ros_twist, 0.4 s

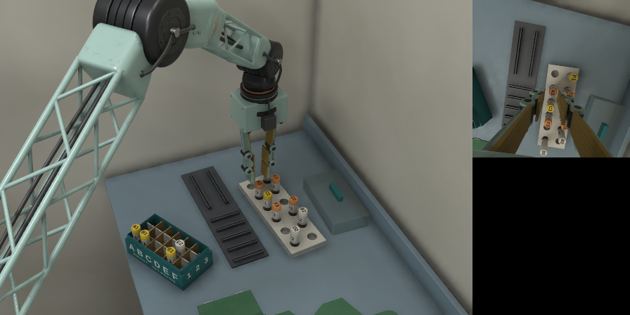R 639 -725 113, -1 2 -100, 10 -99 -2, 32. Base. Camera -511 -269 1165, 73 -25 -63, -35 -94 -3

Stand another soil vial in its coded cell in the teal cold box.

twist: {linear: {x: 0.000, y: -0.004, z: -0.017}, angular: {x: 0.01, y: -0.01, z: 0.00}}
gripper: {position: 0.032}
cmd_vel: {linear: {x: 0.000, y: 0.000}, angular: {z: 0.000}}
